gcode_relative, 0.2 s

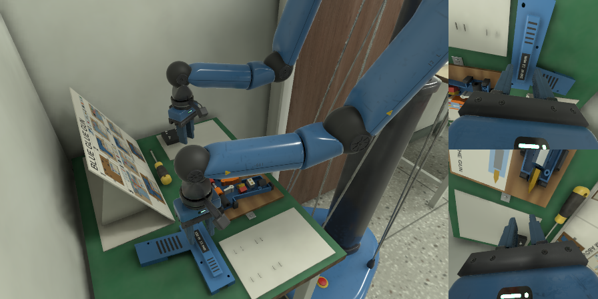R 496 -233 866, 0 0 -100, 80 60 0, 27. L 566 128 841, 0 0 -100, 99 11 0, 42. Base. Camera 661 542 1432, -28 -73 -62, -93 37 -1

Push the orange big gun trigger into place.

T1 G91 G1 X-20.9 Y44.8 Z0.4 A-0.2 B-0.2 C13.0 S26.9
